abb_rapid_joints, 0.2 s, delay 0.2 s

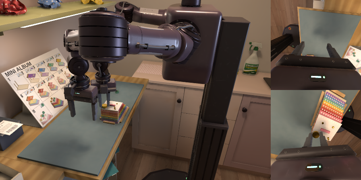R joints 97 -2 -110 91 -70 7 68, 395 78 107, 0 0 -100, -90 -43 0, 25. L joints 118 61 -124 121 -75 6 56, 402 270 167, 0 0 -100, 100 -2 0, 80. Torso joints 796. Base. Camera 68 868 615, 20 -87 -46, -97 -23 2
T_ROB_R: MoveAbsJ [97.3,-2.5,-109.8,91.4,-69.6,6.6,68.1], vmax, fine, tool0;
T_ROB_R: g_MoveTo 24.6;
T_ROB_L: MoveAbsJ [118.1,60.9,-124.3,121.1,-75.3,6.4,56.1], vmax, fine, tool0;
T_ROB_L: g_MoveTo 79.7;
Set_torso [796.0];
Set_base [0.0,0.0,0.0];

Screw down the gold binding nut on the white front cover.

T_ROB_R: MoveAbsJ [98.4,-2.7,-110.1,91.8,-69.3,7.5,111.8], vmax, fine, tool0;
T_ROB_R: g_MoveTo 14.8;
T_ROB_L: MoveAbsJ [118.6,61.0,-124.0,121.4,-75.8,6.8,56.2], vmax, fine, tool0;
Set_torso [792.5];
Set_base [-0.1,0.1,0.0];
